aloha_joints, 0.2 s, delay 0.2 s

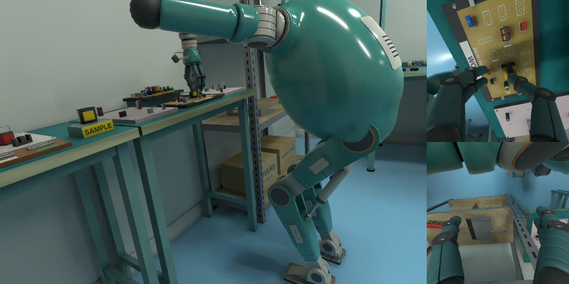R joints 53 110 40 135 -30 113 166, 220 -283 1036, 1 -1 -100, 0 100 -1, 126, tips 0 -75 146, 12 74 147, -12 74 147. L joints 117 86 -73 130 -77 87 56, 407 213 860, 1 -1 -100, 96 -27 1, 34, tips 0 26 145, 12 -25 147, -12 -25 147. Torso joints 331. Base. Camera -321 1001 949, 62 -73 -29, -78 -61 -12
[2.049, 1.496, -1.283, 2.277, -1.341, 1.513, 0.976, 0.27, 0.000, 0.026, 0.145, 0.012, -0.025, 0.147, -0.012, -0.025, 0.147, 0.919, 1.914, 0.705, 2.363, -0.531, 1.965, 2.906, 1.00, 0.000, -0.075, 0.146, 0.012, 0.074, 0.147, -0.012, 0.074, 0.147, 0.331, 0.000, 0.000, 0.000]

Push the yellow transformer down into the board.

[2.034, 1.487, -1.292, 2.278, -1.366, 1.506, 0.980, 0.28, 0.000, 0.027, 0.146, 0.012, -0.025, 0.147, -0.012, -0.026, 0.147, 0.917, 1.917, 0.703, 2.361, -0.532, 1.964, 2.903, 1.00, 0.000, -0.075, 0.146, 0.012, 0.074, 0.147, -0.012, 0.074, 0.147, 0.330, 0.000, 0.000, 0.000]
